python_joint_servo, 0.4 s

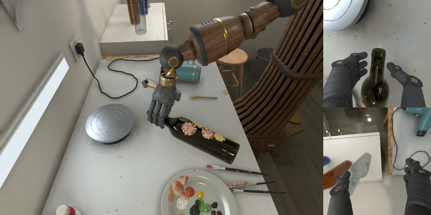R joints 52 0 61 0 -113 -90, 699 -237 314, 0 0 -100, 0 100 0, 126, tips 0 -75 145, 23 74 147, 0 74 147, -23 74 147. L joints 32 11 39 -2 -61 52, 630 402 -4, 16 20 -97, -54 -80 -26, 46, tips 0 32 145, 23 -31 147, 0 -31 147, -23 -31 147. Torso joints 930. Camera 625 838 516, 1 -69 -73, -100 2 -3
right.servo_j([0.906, 0.000, 1.057, 0.000, -1.964, -1.570])
right.gripper.move(0.126)
right.move_thumb(0.000, -0.075, 0.145)
right.move_index(0.023, 0.074, 0.147)
right.move_middle(0.000, 0.074, 0.147)
right.move_ring(-0.023, 0.074, 0.147)
left.servo_j([0.554, 0.185, 0.684, -0.035, -1.065, 0.908])
left.gripper.move(0.046)
left.move_thumb(0.000, 0.032, 0.145)
left.move_index(0.023, -0.031, 0.147)
left.move_middle(0.000, -0.031, 0.147)
left.move_ring(-0.023, -0.031, 0.147)
torso.move(0.930)

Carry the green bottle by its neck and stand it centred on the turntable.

left.servo_j([0.560, 0.184, 0.683, -0.036, -1.070, 0.908])
left.gripper.move(0.034)
left.move_thumb(0.000, 0.027, 0.145)
left.move_index(0.023, -0.025, 0.147)
left.move_middle(0.000, -0.025, 0.147)
left.move_ring(-0.023, -0.025, 0.147)
